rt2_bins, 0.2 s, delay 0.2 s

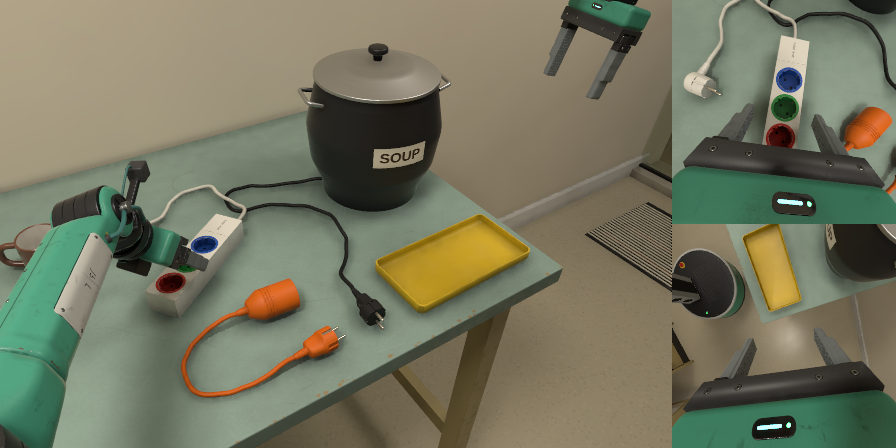R 606 -490 311, 4 25 -97, 98 -20 -1, 84. L 832 113 76, 34 -50 -79, -83 -56 0, 84. Camera 172 277 655, 63 -46 -63, -58 -82 1

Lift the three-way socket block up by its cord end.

0 128 128 128 128 128 128 60 129 127 114 127 128 126 60
